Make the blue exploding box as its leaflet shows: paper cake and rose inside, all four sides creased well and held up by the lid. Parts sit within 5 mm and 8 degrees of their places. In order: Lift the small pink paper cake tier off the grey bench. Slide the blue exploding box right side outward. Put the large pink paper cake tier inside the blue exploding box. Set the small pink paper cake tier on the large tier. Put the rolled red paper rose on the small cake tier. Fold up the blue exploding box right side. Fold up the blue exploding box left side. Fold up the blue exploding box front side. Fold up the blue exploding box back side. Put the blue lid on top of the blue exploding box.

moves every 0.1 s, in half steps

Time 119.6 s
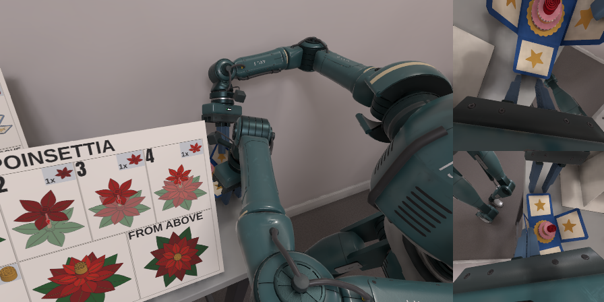C541 R509623390508577437424464446000e572577457 L515632359493599510581500559030e523576278

L493504510
L494496508
L495490506
L495482506
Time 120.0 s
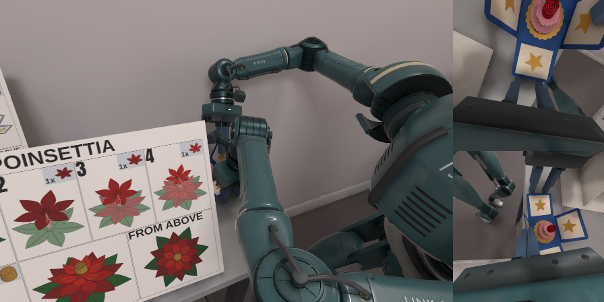C541 R509623390508577437424464446000e572577457 L514631360493599510581500559030e523576279

L493478510502500501500
L489474515503500503500
L485474518
L483476523
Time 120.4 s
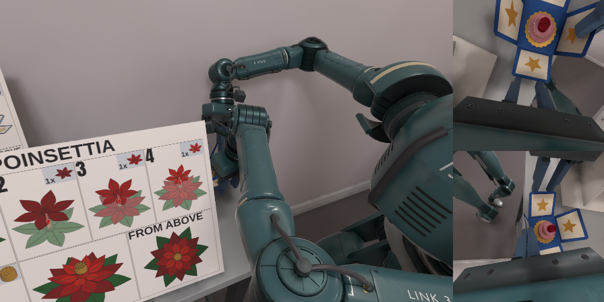C541 R509623390508577437424464446000e572577457 L512626363492599511581500558030e524573281

L482478525502500501500
L481482527504500502500
L479486528506500505500
L480490530511500509500
